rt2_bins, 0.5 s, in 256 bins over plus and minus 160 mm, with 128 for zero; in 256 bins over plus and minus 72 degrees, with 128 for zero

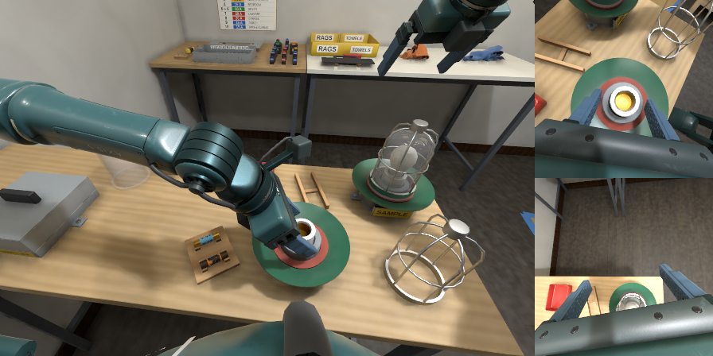R 609 -206 274, 52 10 -85, 21 -98 2, 110. L 346 -13 84, 20 -54 -82, -94 -35 0, 70. Base. Head 7 42. Camera 112 11 406, 74 10 -67, 13 -99 0

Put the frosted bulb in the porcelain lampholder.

0 128 128 128 128 128 128 0 147 182 158 136 132 131 93 128 128 128 128 128
